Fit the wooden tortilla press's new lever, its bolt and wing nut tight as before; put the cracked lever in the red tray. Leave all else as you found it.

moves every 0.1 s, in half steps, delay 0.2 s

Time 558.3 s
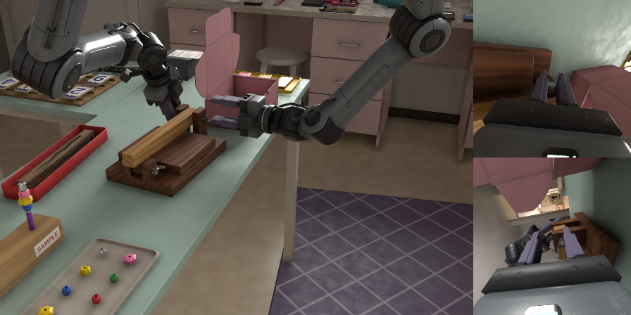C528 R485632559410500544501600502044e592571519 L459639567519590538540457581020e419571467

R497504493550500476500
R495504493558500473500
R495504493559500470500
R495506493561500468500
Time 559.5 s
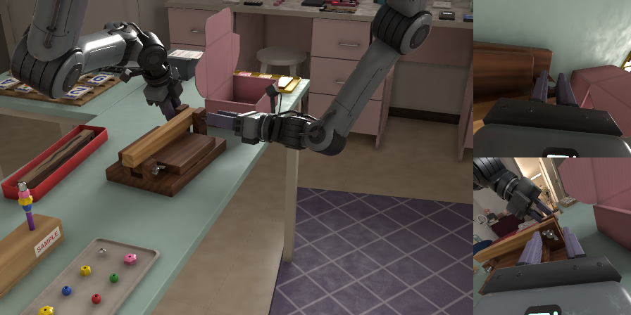C528 R483635554410500544544512589044e582571523 L459639567519590538540457581020e419571467

R479502506535500483500
R477502506519500490500
R483502505506500497460
R493500503500500500460
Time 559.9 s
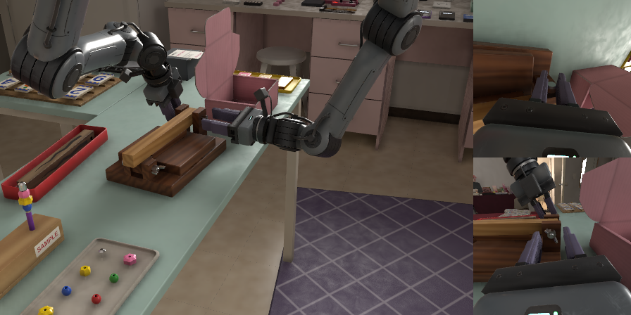C528 R479636555410500544543481588044e577572523 L459639567519590538540457581020e419571467

R498500500500500500460
hold
hold
R498500500500500500466
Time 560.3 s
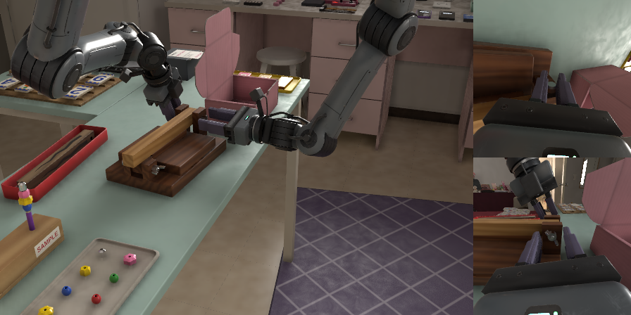C528 R478636556410500544543481588034e576572523 L459639567519590538540457581020e419571467

hold
hold
R500500500498500500500
R498500500485500507500
R498500500469500516500
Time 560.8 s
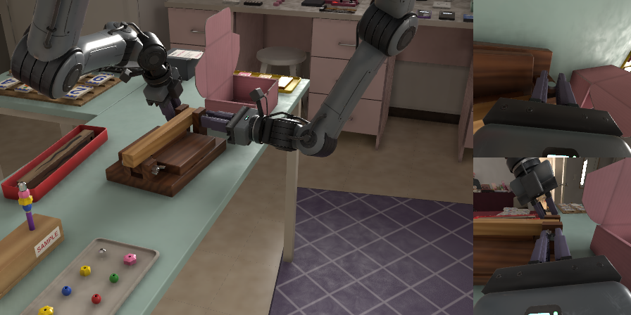C528 R478636556410500544543481588015e576572523 L459640567519590538540457581020e420571467

R498500500459500520500
R498500500459500520500
R498500500472500514500
hold
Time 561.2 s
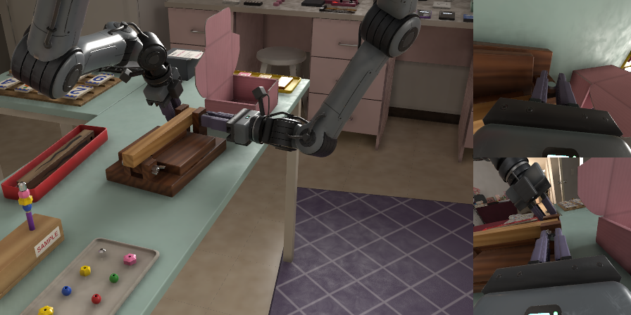C528 R478636556410500544544507589015e578572521 L459640567519590538540457581020e419571467

hold
R498500500487498507500
R498500500474500513500
R498500500470500514500
